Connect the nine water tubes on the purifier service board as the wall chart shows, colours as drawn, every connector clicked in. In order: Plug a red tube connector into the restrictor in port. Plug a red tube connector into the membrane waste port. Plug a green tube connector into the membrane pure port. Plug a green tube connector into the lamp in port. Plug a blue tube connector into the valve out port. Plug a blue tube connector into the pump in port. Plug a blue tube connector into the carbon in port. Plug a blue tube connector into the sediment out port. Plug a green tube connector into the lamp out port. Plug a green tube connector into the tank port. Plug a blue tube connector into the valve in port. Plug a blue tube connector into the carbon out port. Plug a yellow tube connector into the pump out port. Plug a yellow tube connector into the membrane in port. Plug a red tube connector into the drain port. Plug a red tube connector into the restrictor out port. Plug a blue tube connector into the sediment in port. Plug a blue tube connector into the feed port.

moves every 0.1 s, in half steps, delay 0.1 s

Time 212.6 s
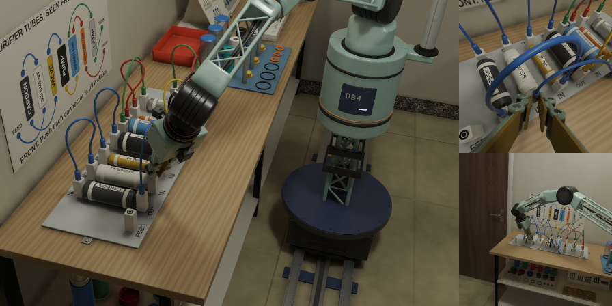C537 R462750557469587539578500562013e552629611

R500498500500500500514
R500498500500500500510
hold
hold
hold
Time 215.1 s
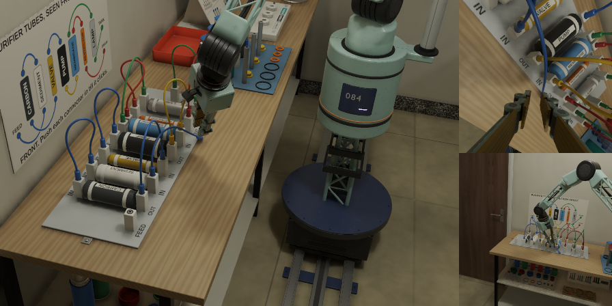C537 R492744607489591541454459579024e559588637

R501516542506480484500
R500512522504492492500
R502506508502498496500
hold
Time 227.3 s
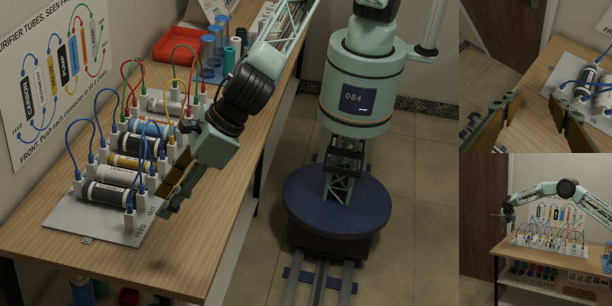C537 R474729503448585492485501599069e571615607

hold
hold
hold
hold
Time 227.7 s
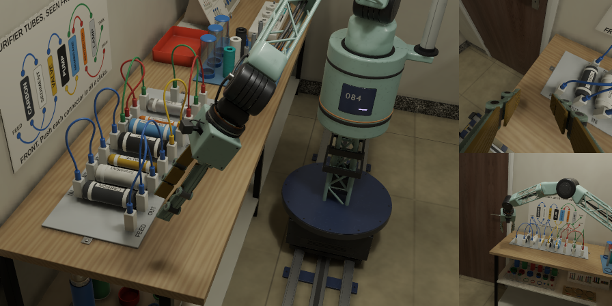C537 R474728503448585491485501599070e572615607

hold
hold
hold
hold
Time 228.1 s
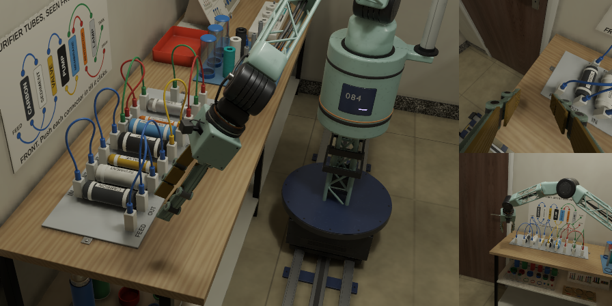C537 R474728503448585491485501599070e572615607

hold
hold
hold
hold
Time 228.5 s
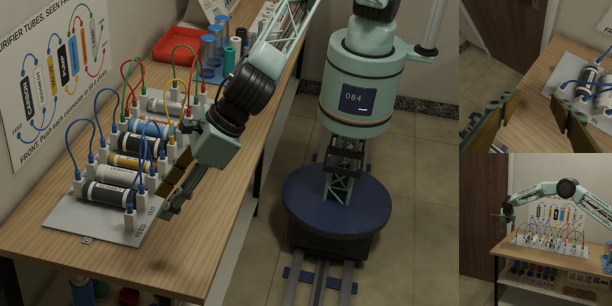C537 R474728503448585491485501599070e572615607

done
